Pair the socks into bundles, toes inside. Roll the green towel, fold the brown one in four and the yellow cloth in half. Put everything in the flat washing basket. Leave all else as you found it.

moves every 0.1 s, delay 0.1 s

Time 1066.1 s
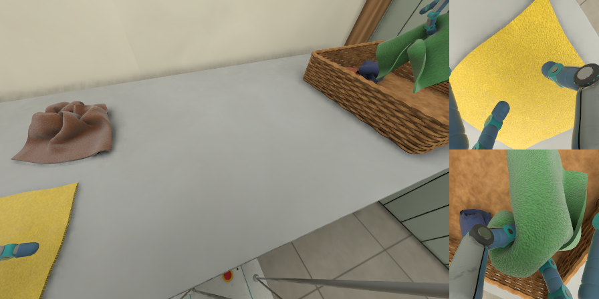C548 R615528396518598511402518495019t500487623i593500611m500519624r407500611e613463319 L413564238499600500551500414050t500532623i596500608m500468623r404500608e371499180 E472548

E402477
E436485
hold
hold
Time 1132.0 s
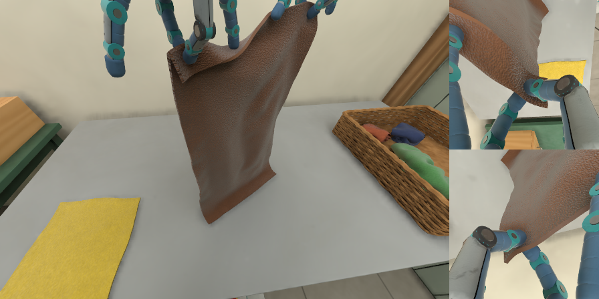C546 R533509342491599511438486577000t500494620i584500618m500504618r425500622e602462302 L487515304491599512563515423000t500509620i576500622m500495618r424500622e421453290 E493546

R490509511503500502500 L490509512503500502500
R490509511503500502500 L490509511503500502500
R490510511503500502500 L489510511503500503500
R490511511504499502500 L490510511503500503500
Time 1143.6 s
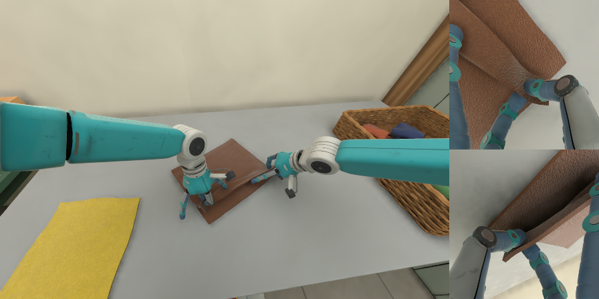C546 R538614338464582545449443564000t500493620i584500618m500504618r425500622e599528272 L485614307513598484561479424000t500509620i576500621m500495618r424500622e441518272 E493546

R502504497 L502504497
R502504498 L502504497502500501500
R502504497 L501504497502500501500
R502504497 L501504497501500501500
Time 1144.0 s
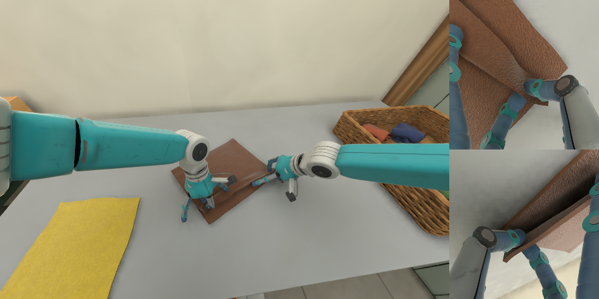C546 R539617337464582545449443564000t500493620i584500618m500504618r425500622e598529271 L486617306512598486561481423000t500509620i576500621m500495618r424500622e443519270 E493546

hold
L500500498500500501500
hold
hold
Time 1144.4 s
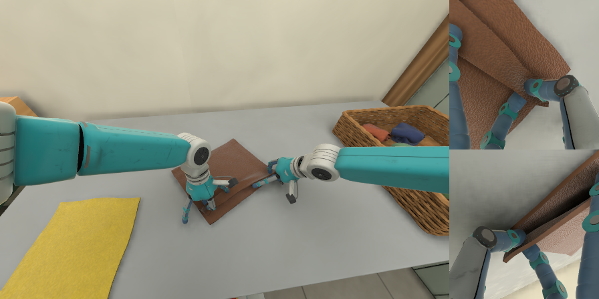C546 R539618337464582545449443564000t500493620i584500618m500504618r425500622e597529270 L487618306511598487562483423000t500509620i577500621m500495618r424500622e444520269 E493546

R500498500t500517487m500478482 L500499498500500501500
R499497501t500515490m500481486 L500498497t500483488m500522482
R499496502t500512492m500485490 L500497497500500501500t500484489m500521484
R498497502t500511493m500487491 L501497498500500502500t500486491m500518487
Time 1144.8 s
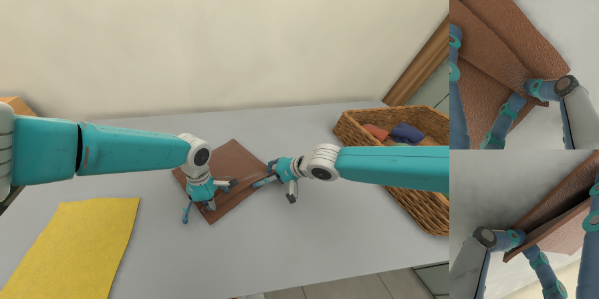C546 R539617337464582545449443564000t500493620i584500618m500504618r425500622e597529271 L487617306511599487562483423000t500509620i577500621m500495618r424500622e443520270 E493546

R499497501t500507496i504500497m500491495r495500497 L501497498501500502500t500488493m500515490
R499496501t500499500i507500495m500502501r487500493 L501497498t500489494m500514491
R499496501t500493502i512500491m500510504r484500491 L500497498501500501500t500492496i504500498m500509495r495500498e499496503
R499497501t500492502m500512505r485500490 L501497498t500501500i513500492m500498501r488500494e499496503
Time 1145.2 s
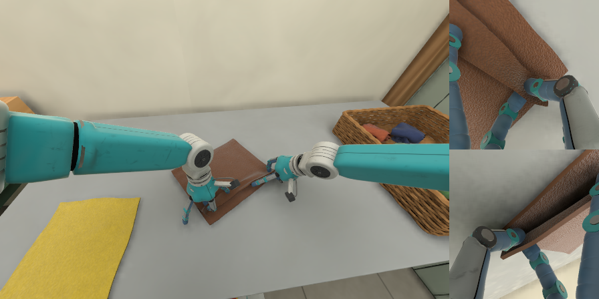C546 R539617338464582545449443564000t500491621i585500617m500505619r420500620e597529271 L487617305509599488562485423001t500509621i577500621m500495619r424500622e442519270 E493546

Rm500511504r491500493 L502498498502500502500t500506502i514500492m500490504r485500491
R500497498i503500497m500506502r494500495 L503498497503500502500t500508502i512500493m500488504
R501497497t500498500i503500497 L503498496504500503500t500508502i509500493m500487504
R502498497t500498500i503500497m500502500 L502499497504500503500t500505501m500493502r496500497
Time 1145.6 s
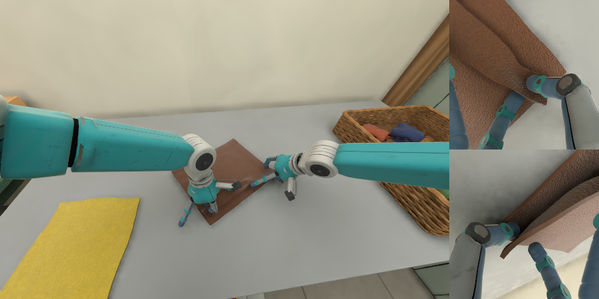C546 R539616338464582545449443564019t500484623i594500611m500517624r405500609e598529271 L488616304507599492562490423017t500516623i592500612m500486623r411500615e441518272 E493546

R502497498 L502499497504500503500t500504500m500495500
R502497497t500498500 L502499497503500503500
R502498496t500499500 L502499497502500502500t500504500m500496500r497500497
R503498494t500499500m500501500 L502499497502500501500m500496500r497500497
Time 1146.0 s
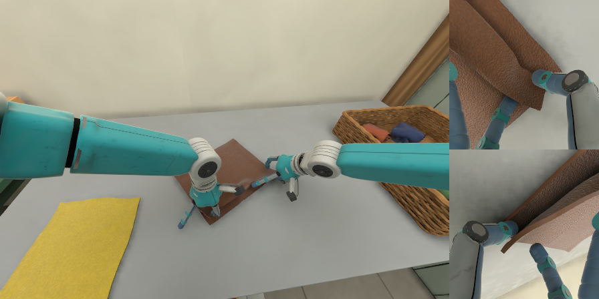C546 R539616337464582545449443564023t500482623i594500611m500518624r404500608e599529270 L488617303502600497563496422027t500521623i592500612m500480623r408500612e442518272 E493546

R504497494 L502499497t500504500m500495500r497500497
R504497494t500499500m500502500 L502499497501500501500t500503500r494500495
R504498495 L503499497501500501500t500504500m500495500
R504498494 L502499497501500501500m500497500r497500497
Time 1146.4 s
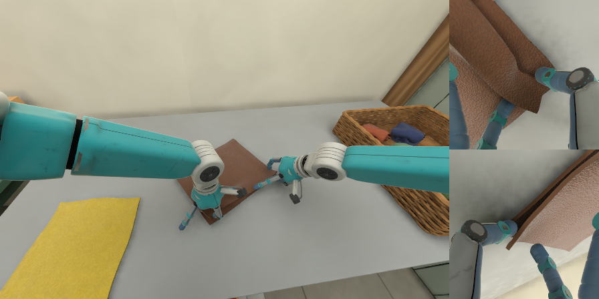C546 R541615335464582545449443564024t500481623i594500611m500519624r404500608e601529269 L489617302501600499563498422036t500524623i592500612m500476623r408500612e442518272 E493546

Lr498500498
R501499498 Lt500501500
Lr498500498
Lr497500497
R500498499t500499500 L500498500t500498500i504500497m500502500r498500498
